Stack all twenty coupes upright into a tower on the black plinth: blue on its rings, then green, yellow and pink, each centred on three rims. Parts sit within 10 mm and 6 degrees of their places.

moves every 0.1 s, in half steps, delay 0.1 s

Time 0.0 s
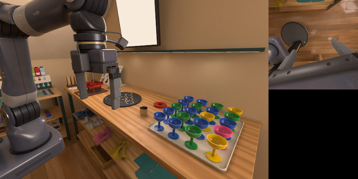C517 R476529321500600501584500446110e399471358

hold
R500494502
R500482502e500482500
R500464500e500464500
R498452500e500456500
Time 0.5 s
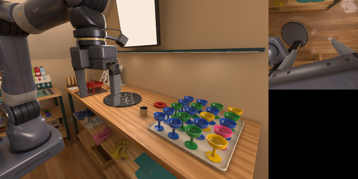C517 R476525321500600501584500446110e399468358

R498450500e500458500
R500450502e500458500
R500456502e500458500
R500462502e500458500
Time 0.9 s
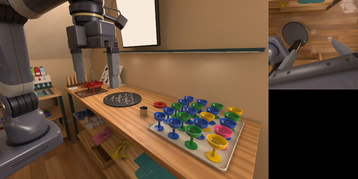C517 R476516321500600501584500446110e399461358

R500470500e500458500
R498486500e500474500
hold
hold
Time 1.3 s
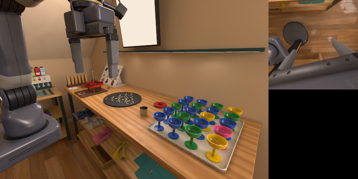C517 R476511321500600501584500446110e399453358

R500496502
hold
hold
B504495496
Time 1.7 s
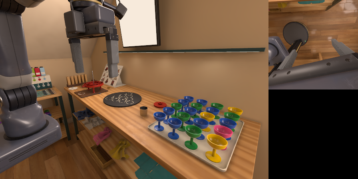C517 R476511321500600501584500446110e399453358

B511486489
B518475482
B525466475
B531459469
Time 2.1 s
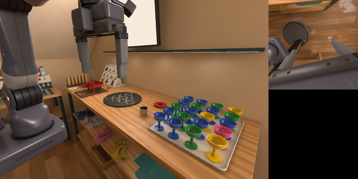C517 R485510316500600501581500442110e411453356

B534454466
B536451464
B536450463
B534452465
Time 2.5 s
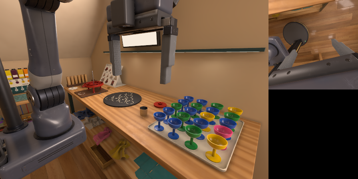C517 R504511306500600501575500434110e430453354

B530458469
B526465474
B519474480
B512485488
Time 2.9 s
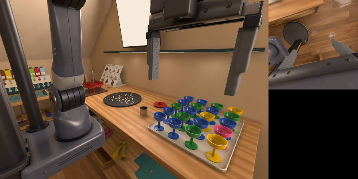C517 R521511294500600501569500428110e453453348

hold
hold
hold
hold
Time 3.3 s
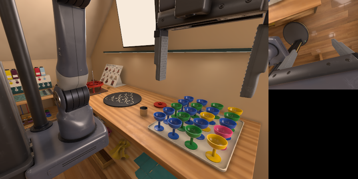C517 R522510292500600500568500427110e457453347

hold
hold
R512500519
R528500541
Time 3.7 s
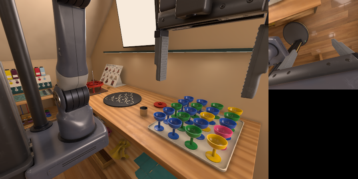C517 R523511293500600501568500427110e457453347

R544502563500502500500
R554504578500506500495
R562508587500508500500
R562510587500508498497
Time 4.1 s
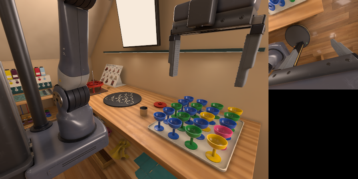C517 R533511307500600500566500425105e459453350

R562514587500510498500
R562516587500512500500
R562518587500514500500
R560520584502516498495
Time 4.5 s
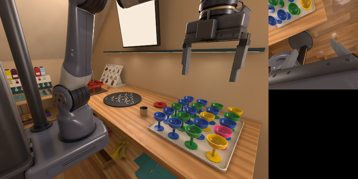C517 R547515326500600500560500420102e466454354

R560524586505516494500
R560528584505516492500
R562530585505518490500
R562532583507518487495
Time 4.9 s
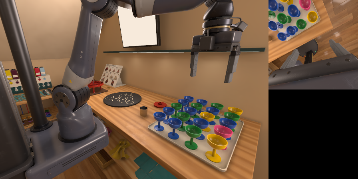C517 R560521345503600502549500413097e474457358

R560534582508516485500
R558536582508516483500
R560540584508518481500
R558540580508516481495
